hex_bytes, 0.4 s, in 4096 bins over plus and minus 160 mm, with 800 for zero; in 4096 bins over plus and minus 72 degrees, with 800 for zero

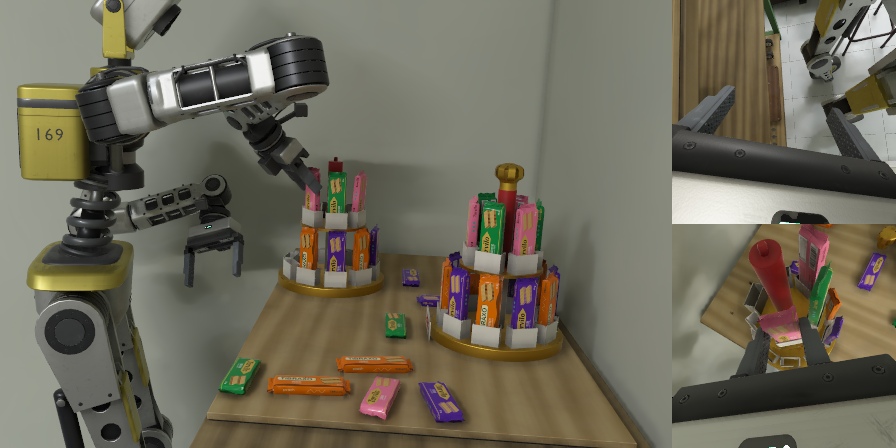R -45 220 1423, 58 70 41, 57 0 -82, 36. L -247 434 1479, 7 78 -62, -89 32 31, 110. Base. Camera 1292, 1 20 98, 100 -4 0

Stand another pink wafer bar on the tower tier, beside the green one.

8008008008008008008A6800800800800800800000800800800
